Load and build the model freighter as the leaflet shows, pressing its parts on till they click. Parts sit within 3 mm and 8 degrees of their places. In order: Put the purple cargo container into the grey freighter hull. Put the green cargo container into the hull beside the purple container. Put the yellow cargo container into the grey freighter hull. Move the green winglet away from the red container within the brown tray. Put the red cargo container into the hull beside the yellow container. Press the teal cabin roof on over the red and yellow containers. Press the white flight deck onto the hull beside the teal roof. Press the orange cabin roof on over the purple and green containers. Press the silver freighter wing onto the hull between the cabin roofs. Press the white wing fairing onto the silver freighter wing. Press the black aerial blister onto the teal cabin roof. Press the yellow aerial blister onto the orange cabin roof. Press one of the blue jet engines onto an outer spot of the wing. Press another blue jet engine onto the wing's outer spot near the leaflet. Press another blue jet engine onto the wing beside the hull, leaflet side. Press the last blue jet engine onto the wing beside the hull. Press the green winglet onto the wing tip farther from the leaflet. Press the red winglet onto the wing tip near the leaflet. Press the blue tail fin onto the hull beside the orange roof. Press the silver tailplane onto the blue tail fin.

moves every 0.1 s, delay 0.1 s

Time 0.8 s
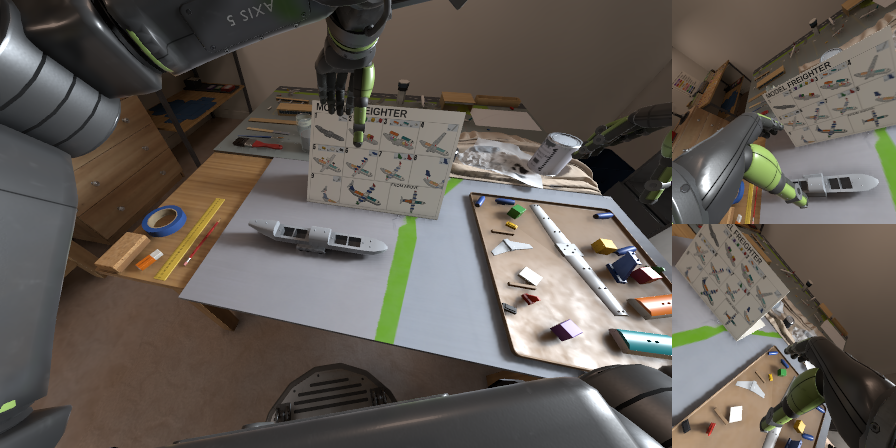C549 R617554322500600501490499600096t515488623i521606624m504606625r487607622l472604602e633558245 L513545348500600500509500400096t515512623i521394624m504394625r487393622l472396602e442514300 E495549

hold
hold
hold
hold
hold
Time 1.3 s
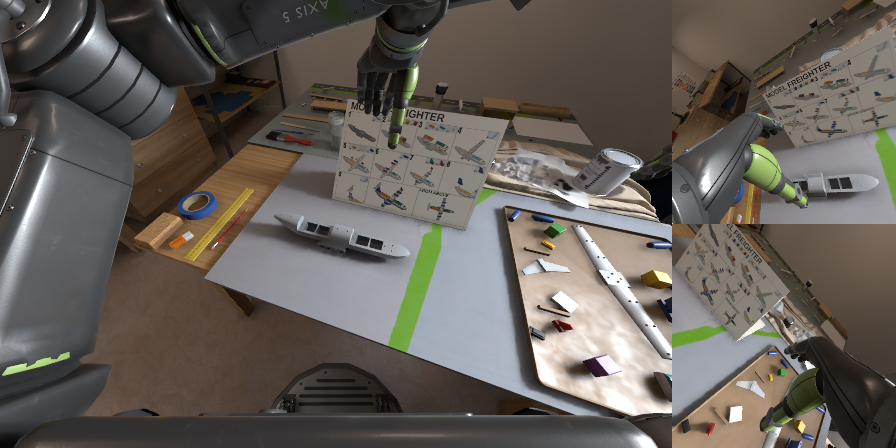C549 R625554311500600501499499600096t515488623i521606624m504606625r487607622l472604602e634558234 L523545346500600500500500400096t515512623i521394624m504394625r487393622l472396602e449514305 E500549

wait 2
L501500498499500498500
L504502496497500495500
L507503494496500493500e498500500
L510504492494500490500e497498499
L513504490492500487500e495500500
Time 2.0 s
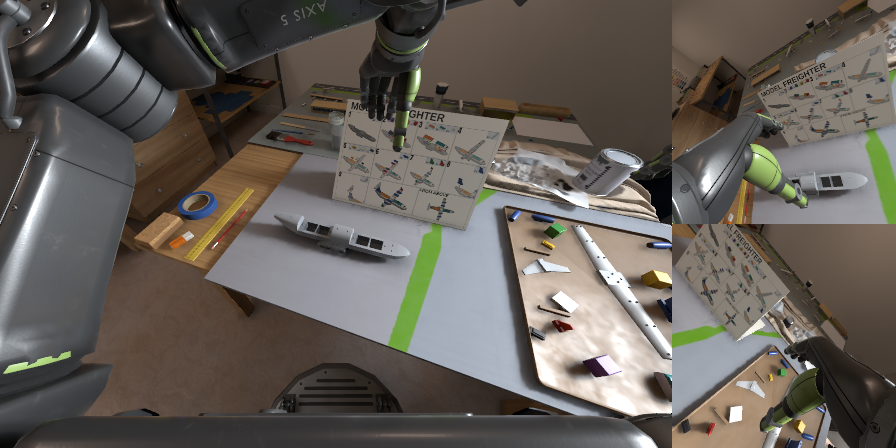C549 R625554311500600501499499600096t515488623i521606624m504606625r487607622l472604602e634558234 L526546345506600496500496400096t515512623i521394624m504394625r487393622l472396602e448515306 E500549

L515504487489499484500e494502501
L518502483486498481500e493502501
L520499481484497479500e491502501
L521495479481496477500e490503501
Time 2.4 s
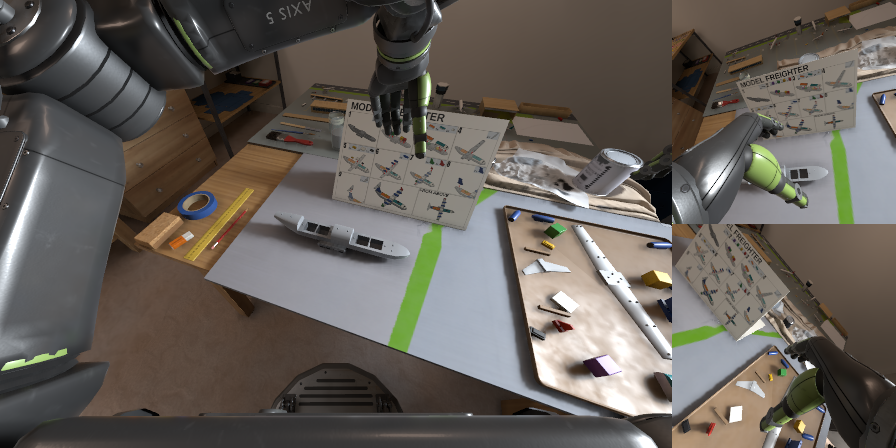C549 R625554311500600501499499600096t515488623i521606624m504606625r487607622l472604602e634558234 L534547339530594481499480402096t515512623i521394624m504394625r487393622l472396602e445515306 E500549

L522491477478494474500e489503501
L522485477475492473500e487504501
L520477478471490472500e487504501
L517471482467487471500e486505501
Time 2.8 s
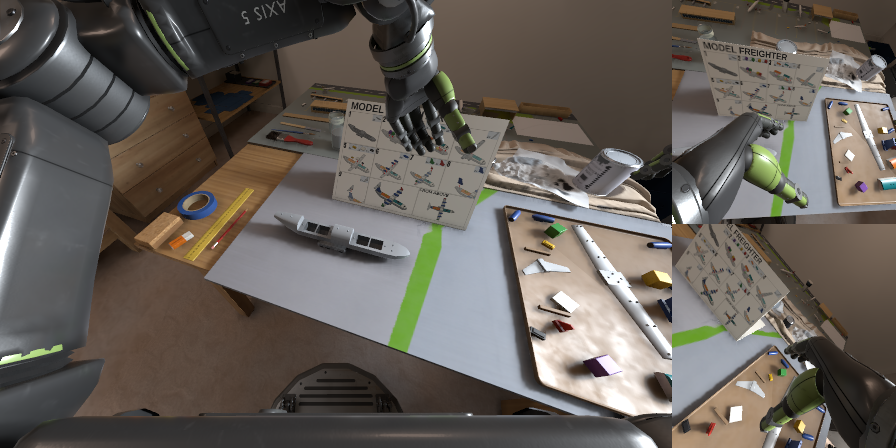C549 R625554311500600501499499600096t515488623i521606624m504606625r487607622l472604602e634558234 L545543328563565458494451413096t515512623i521394624m504394625r487393622l472396602e440516306 E500549

L514465487463485470500e485505501
L509460495460484470500e484505500
L503456504457482470500e484506500
L496455515454481471500e484507500
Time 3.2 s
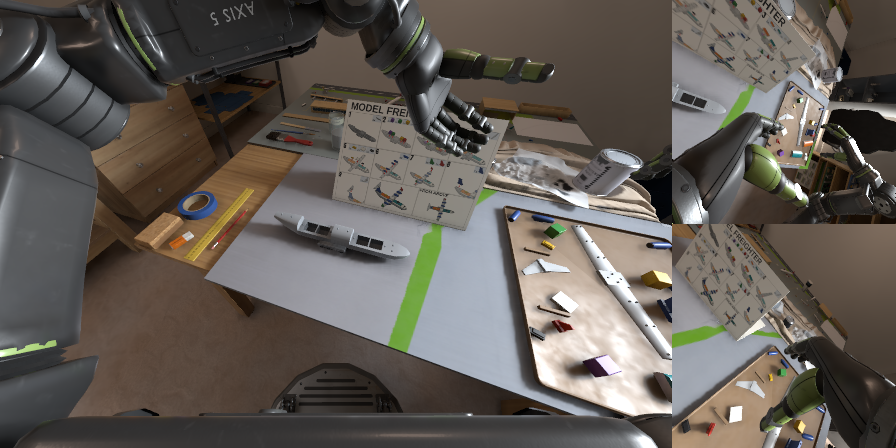C549 R625554311500600501499499600096t515488623i521606624m504606625r487607622l472604602e634558234 L553526323590505456479417448096t515512623i521394624m504394625r487393622l472396602e433518306 E500549

L489457525451480471500e483507499
L481463536449479472500e483507499
L472470545446478472500e482507498
L463479552444477471500e480506496
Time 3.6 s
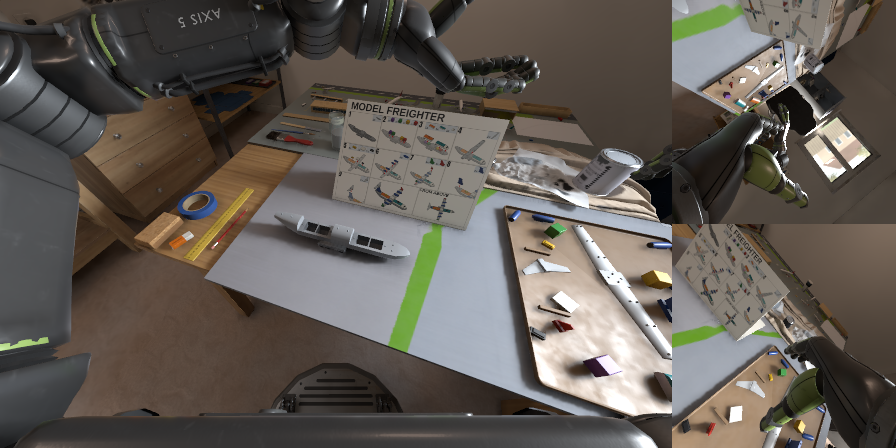C549 R625554311500600501499499600096t515488623i521606624m504606625r487607622l472604602e634558234 L549505335585448504448414502096t515512623i521394624m504394625r487393622l472396602e425521306 E500549

L455490555442477470500
L448501553442477469500
L443513549443477469500
L441525542444477468500
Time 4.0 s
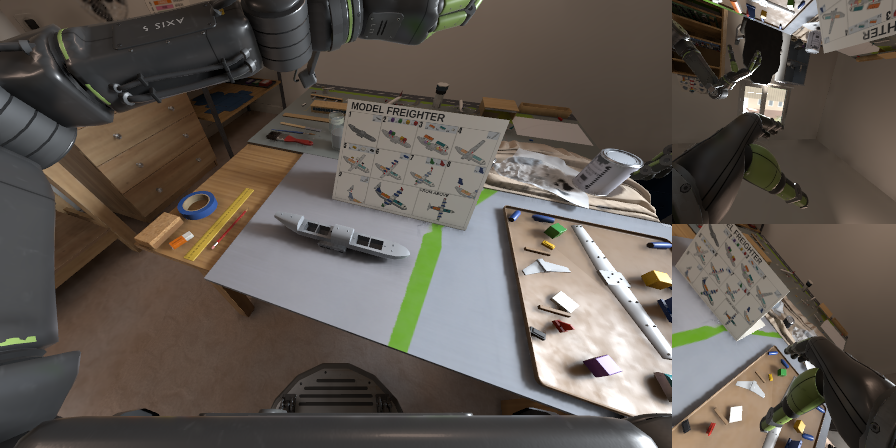C549 R625554311500600501499499600096t515488623i521606624m504606625r487607622l472604602e634558234 L529501362546454576412467533096t515512623i521394624m504394625r487393622l472396602e416523303 E500549

L441534533446476468500e481504492
L443542522449475469500e482501491
L445546511453474471500e484501491
L448549502456474473500e485502491
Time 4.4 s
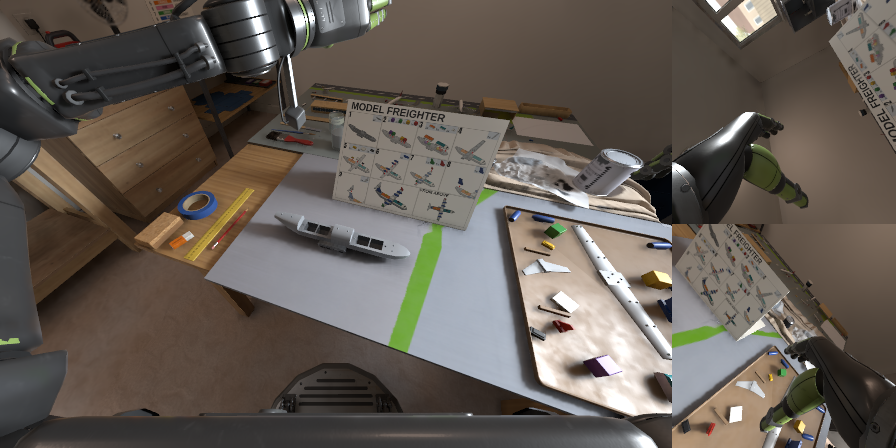C549 R625554311500600501499499600096t515488623i521606624m504606625r487607622l472604602e634558234 L502518378504519598405530498096t515512623i521394624m504394625r487393622l472396602e407525299 E500549

L452548494459473475500e486503492
L456545487462473478500e487503492
L460542482466473480500e488503492
L464538480470474483500e489504493
